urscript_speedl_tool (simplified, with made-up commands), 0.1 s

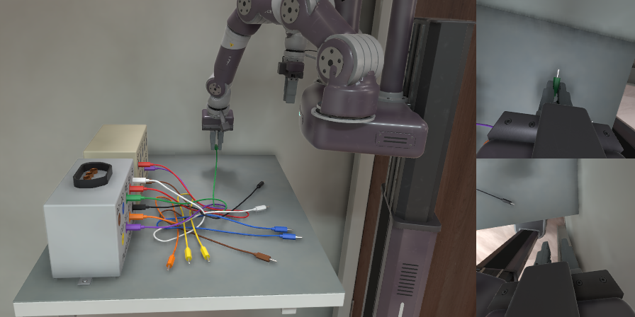R 177 292 1385, -4 100 -1, -12 1 99, 25. L -54 434 1308, -4 94 33, 99 0 11, 12. Base. Camera 524, 1 34 94, 100 -4 0

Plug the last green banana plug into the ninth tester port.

right: speedl(in_tool([0.000, 0.000, 0.000, 0.00, 0.00, 0.00]), a=5)
right: rq_move(188)
left: speedl(in_tool([-0.003, -0.082, -0.094, 0.35, -0.19, -1.18]), a=5)
left: rq_move(255)
set_base([0.000, 0.000, 0.00])
